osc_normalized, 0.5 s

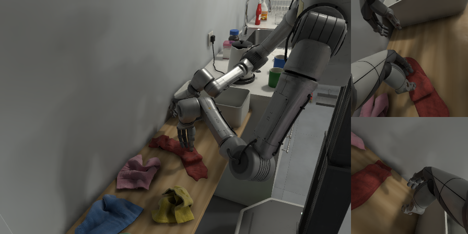R 589 -40 91, -1 0 -100, 100 7 -1, 59, tips 12 13 134, 25 88 136, 6 89 135, -11 89 132. L 483 136 57, -16 21 -97, -59 76 26, 29, tips 15 -28 134, 24 -73 135, 6 -74 135, -11 -74 131. Camera 139 1014 818, 35 -77 -54, -92 -38 -6

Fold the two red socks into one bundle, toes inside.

[0.000, 0.000, 0.000, 0.000, 0.000, 0.000, -0.15, 0.000, 0.000, 0.000, 0.000, 0.000, 0.000, 0.000, 0.000, 0.000, 0.000, 0.000, 0.000, -0.175, 0.219, 0.058, -0.168, -0.124, -0.002, 0.42, 0.000, 0.000, 0.000, 0.000, 0.000, 0.000, 0.000, 0.000, 0.000, 0.000, 0.000, 0.000]
